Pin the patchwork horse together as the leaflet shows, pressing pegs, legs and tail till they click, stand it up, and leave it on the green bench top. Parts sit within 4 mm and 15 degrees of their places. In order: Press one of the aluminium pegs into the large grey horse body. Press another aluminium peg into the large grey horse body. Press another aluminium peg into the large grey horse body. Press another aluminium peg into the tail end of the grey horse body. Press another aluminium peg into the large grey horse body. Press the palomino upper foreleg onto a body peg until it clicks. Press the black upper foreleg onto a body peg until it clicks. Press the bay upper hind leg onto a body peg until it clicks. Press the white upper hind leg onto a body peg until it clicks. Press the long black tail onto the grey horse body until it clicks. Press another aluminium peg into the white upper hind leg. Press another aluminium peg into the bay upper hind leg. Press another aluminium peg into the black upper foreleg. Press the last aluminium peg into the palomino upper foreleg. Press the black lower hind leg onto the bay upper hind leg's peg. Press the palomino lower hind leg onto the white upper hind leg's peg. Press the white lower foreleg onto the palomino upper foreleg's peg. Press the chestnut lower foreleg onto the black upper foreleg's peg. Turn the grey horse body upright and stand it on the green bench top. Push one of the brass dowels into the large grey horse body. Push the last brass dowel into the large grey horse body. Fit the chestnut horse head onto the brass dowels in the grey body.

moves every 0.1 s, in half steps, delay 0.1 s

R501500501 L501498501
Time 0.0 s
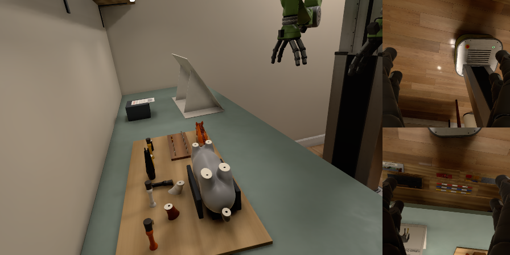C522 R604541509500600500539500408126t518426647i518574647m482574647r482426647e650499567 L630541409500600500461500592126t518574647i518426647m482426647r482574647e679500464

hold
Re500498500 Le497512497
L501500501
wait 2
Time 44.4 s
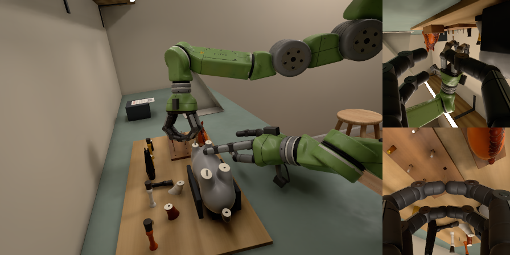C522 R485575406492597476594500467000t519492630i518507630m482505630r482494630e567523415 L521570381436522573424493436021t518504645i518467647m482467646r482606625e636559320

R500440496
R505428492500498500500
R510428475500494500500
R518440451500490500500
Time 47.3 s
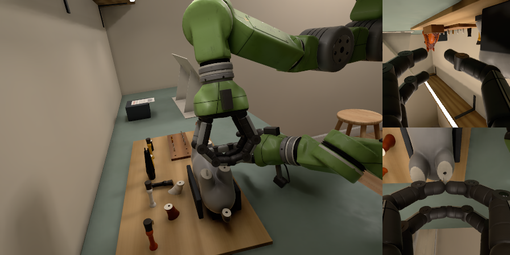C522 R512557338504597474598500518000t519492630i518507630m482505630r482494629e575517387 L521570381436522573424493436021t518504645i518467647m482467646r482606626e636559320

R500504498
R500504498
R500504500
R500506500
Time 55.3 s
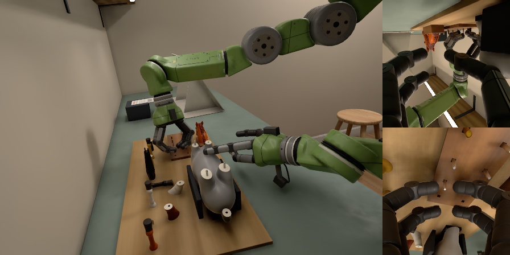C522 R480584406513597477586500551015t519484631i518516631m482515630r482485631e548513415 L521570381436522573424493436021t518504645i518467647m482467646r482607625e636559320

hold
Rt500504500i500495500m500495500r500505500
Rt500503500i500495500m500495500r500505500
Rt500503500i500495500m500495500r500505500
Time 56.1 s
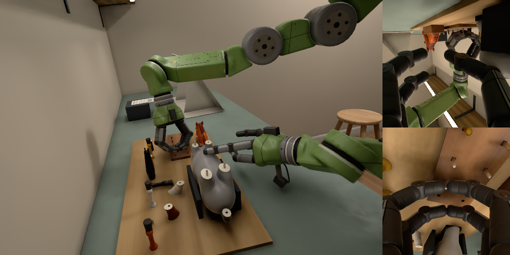C522 R480584405513597477586500551001t519491631i518508632m482507631r482493631e548513415 L521570381436522573424493436021t518504645i518467647m482467646r482607625e636559320

Rt499509494i500487491m500487491r500513491
R500498498t500508495i500488493
R500494498t500508495m500488493
R500490498i500487493
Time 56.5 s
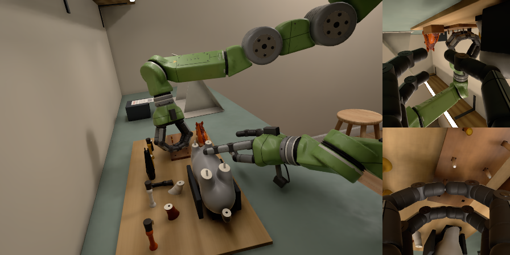C522 R480584405513597477586500551000t518492629i518507629m482505629r482494629e548513415 L521570381436522573424493436021t518504645i518467647m482467646r482607625e636559320

R500482498
R500474498
R500472498
R502476498
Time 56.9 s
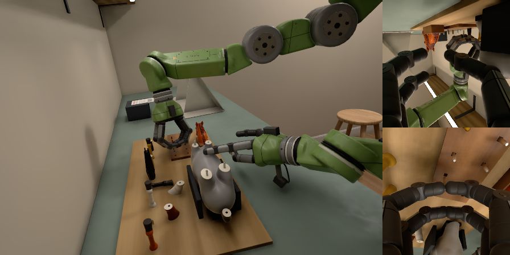C522 R480580405513597477586500551000t518492630i518507630m482505629r482494629e548512415 L521570381436522573424493436021t518504645i518467647m482467646r482607625e636559320

R502486498
hold
R500498500
hold
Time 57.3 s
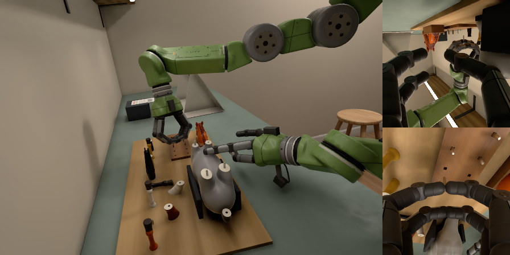C522 R480577405513597477586500551000t518492630i518507630m482505629r482494629e548511415 L521570381436522573424493436021t518504645i518467647m482467646r482607625e636559320

R500496498
R500482498
R500464498
R502442498
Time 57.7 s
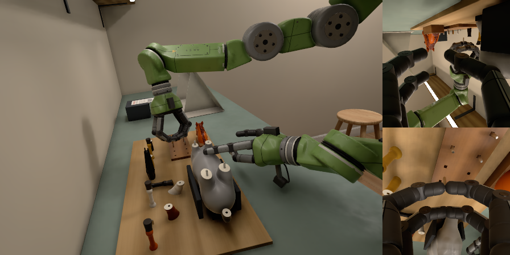C522 R480574405513597477586500551000t518492630i518507630m482505629r482494629e548511415 L521570381436522573424493436021t518504645i518467647m482467646r482607625e636559320

R502426496
R505420488
R508424475500502498500
R518442455500506498500
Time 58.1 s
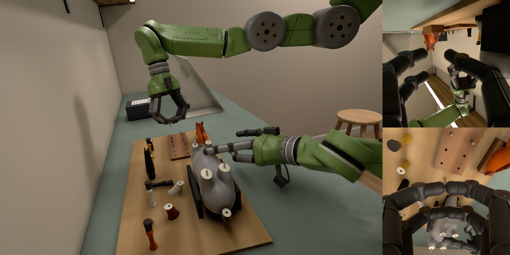C522 R481557403513597477587500550000t518492630i518507630m482505629r482494629e549503414 L521570381436522573424493436021t518504645i518467647m482467646r482607625e636559320

R523460436500508498500
R531478418500510498500
R534488406500510500500
R536496403500512500500
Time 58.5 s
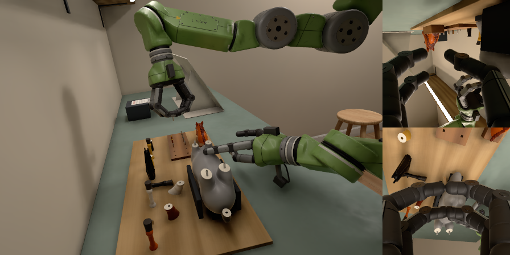C522 R486551389511597477590500545000t518492630i518507630m482505629r482494629e553503408 L521570381436522573424493436021t518504645i518467647m482467646r482607625e636559320

R536496401500512498500i499488492
R536496401500512498500i499488492
R536496403500510500500i499488492
R536498403498510500500i499488493r500513493
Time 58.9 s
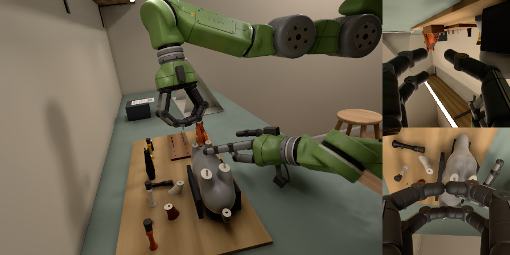C522 R493550368509597477593500536000t518492630i518507630m482505629r482494629e559509399 L521570381436522573424493436021t518504645i518467647m482467646r482607625e636559320

R536496403498512498500i498488493
R536496403500512498500i498488492
R536496403500512500500i498488493
R536496403498512500500i498488493r500512492
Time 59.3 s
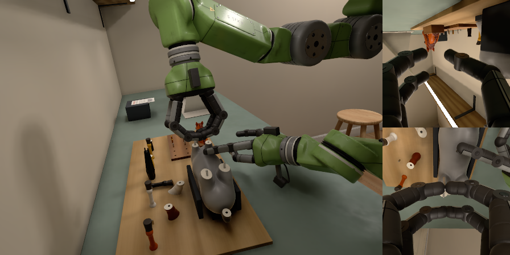C522 R501549347507597476596500528000t518492630i518507630m482505629r482495630e564513390 L521570381436522573424493436021t518504645i518467647m482467646r482607625e636559320

R536498405498512500500i498488493
R531508416500510500500i498488493
R526524430500508500500i498488493
R518548451498506500500i498488493
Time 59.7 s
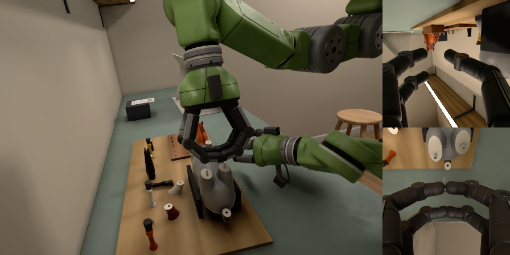C522 R508550328505597476598500520000t518492630i518507630m482505629r482495630e567516380 L521570381436522574424493436021t518504645i518467647m482467646r482606625e636559320

R510570473i498488493
R505572490i498488493
R500558498i498488493
R500542502i498488493
